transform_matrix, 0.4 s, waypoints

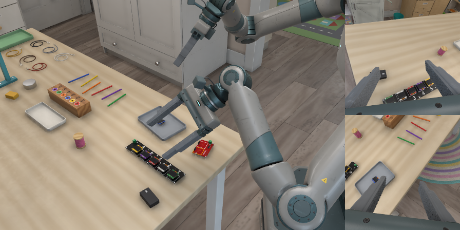R 660 -93 938, 55 19 -81, -7 -96 -27, 74. L 665 320 927, 76 25 -60, 51 -81 31, 102. Camera 502 1021 1581, 14 -77 -62, -99 -14 -4
right matrix: 0.833 -0.065 0.549 0.660 -0.199 -0.962 0.188 -0.093 0.516 -0.266 -0.814 0.938; gripper: 0.074
left matrix: 0.412 0.506 0.758 0.665 0.539 -0.806 0.246 0.320 0.735 0.307 -0.605 0.927; gripper: 0.102

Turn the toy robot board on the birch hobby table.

right matrix: 0.865 -0.184 0.467 0.670 -0.277 -0.951 0.139 -0.068 0.419 -0.249 -0.873 0.919
left matrix: 0.414 0.627 0.660 0.633 0.599 -0.734 0.322 0.287 0.686 0.262 -0.679 0.906
